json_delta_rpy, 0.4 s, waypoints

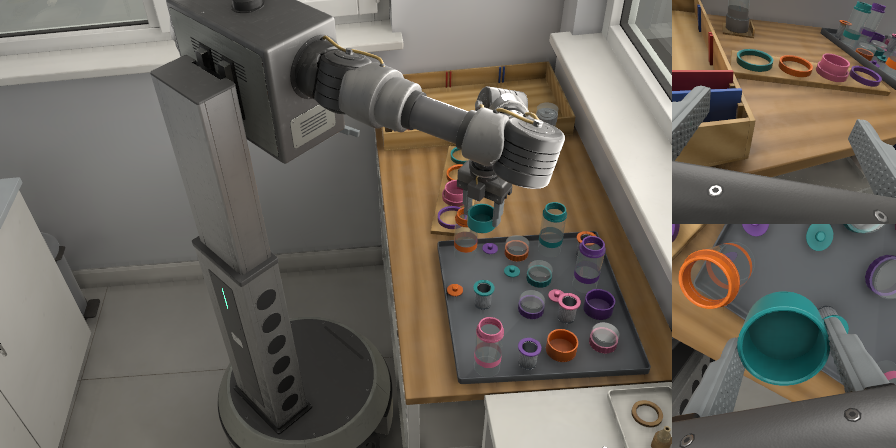R 282 -445 204, 0 0 -100, 16 -99 0, 62. L 447 123 113, 38 -91 -17, -92 -39 0, 110. Base. Camera -691 -1180 1305, 45 59 -68, 74 -67 -9

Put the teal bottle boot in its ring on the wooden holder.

{"right": {"position": {"x": 105.2, "y": 104.8, "z": 6.6}, "rotation": {"roll": -0.2, "pitch": 0.1, "yaw": -13.5}, "grip": 0.48}, "left": {"position": {"x": 0.0, "y": 0.4, "z": -0.1}}}
